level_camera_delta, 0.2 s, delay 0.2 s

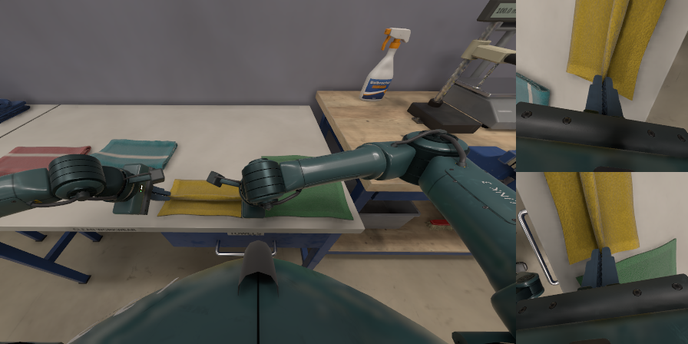R -28 392 281, -17 87 47, 1 -47 88, 3. L -262 393 290, 18 87 46, -1 47 -89, 3. Base. Head 0 46. Camera 1255, 0 72 70, 100 0 0

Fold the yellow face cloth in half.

R501516493507500499501 L499515493508500500497 B500500500 E500500
